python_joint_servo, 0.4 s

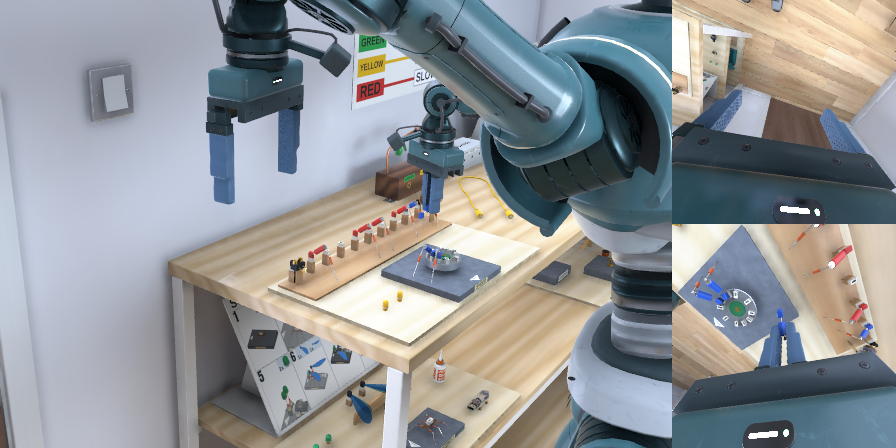R joints 37 66 -47 97 -109 86 -38, 426 -405 118, 0 0 -100, 88 -47 0, 9. L joints -29 126 41 119 121 -81 47, 370 265 372, 0 0 -100, 0 100 0, 110. Torso joints 481. Base. Camera -93 944 647, 44 -82 -37, -87 -49 3
right.servo_j([0.652, 1.156, -0.812, 1.689, -1.909, 1.500, -0.666])
right.gripper.move(0.009)
left.servo_j([-0.499, 2.201, 0.709, 2.072, 2.104, -1.408, 0.826])
left.gripper.move(0.110)
torso.move(0.481)
base.move(0.000, 0.000, 0.000)

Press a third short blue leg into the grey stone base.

right.servo_j([0.565, 1.266, -0.856, 1.848, -1.890, 1.392, -1.099])
right.gripper.move(0.000)
